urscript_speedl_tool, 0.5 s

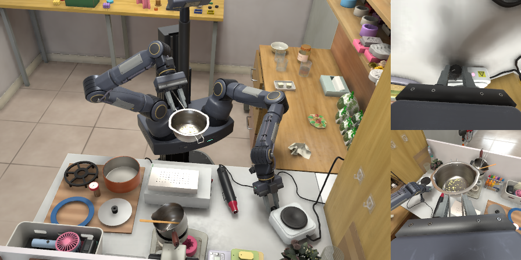R -35 751 1013, 35 61 -71, -90 0 -44, 33. L 346 1130 867, 27 85 -45, 90 -6 42, 29. Base. Camera 1165, 2 65 76, 100 -3 0

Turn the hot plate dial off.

speedl(in_tool([0.000, 0.000, 0.000, 0.00, 0.00, 0.00]), a=5) # right
rq_move(201) # right
speedl(in_tool([0.001, 0.003, 0.002, 0.52, 0.00, -0.32]), a=5) # left
rq_move(202) # left
set_base([0.000, 0.000, 0.000])
